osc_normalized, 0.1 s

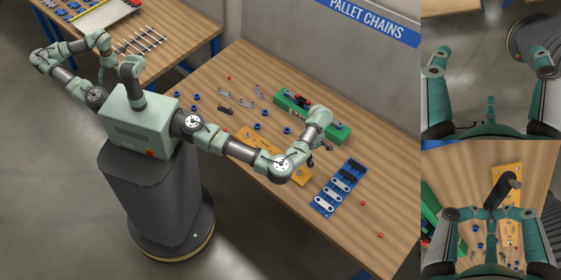R 244 -666 969, 0 0 -100, -45 89 0, 4, tips 0 -11 132, 9 5 132, -8 6 132. L 331 359 1009, 0 0 -100, 0 -100 0, 142, tips 0 82 147, 71 -41 147, -71 -41 147. Base. Camera -677 -608 2294, 51 23 -83, 36 -93 -4

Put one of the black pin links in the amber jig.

[-0.001, 0.039, 0.000, -0.019, 0.003, 0.055, 0.96, 0.000, 0.000, 0.000, 0.000, 0.000, 0.000, 0.000, 0.000, 0.000, 0.000, 0.000, 0.000, 0.000, 0.000, 0.000, -1.00, 0.000, 0.000, 0.000, 0.000, 0.000, 0.000, 0.000, 0.000, 0.000, 0.000, 0.000, 0.000]
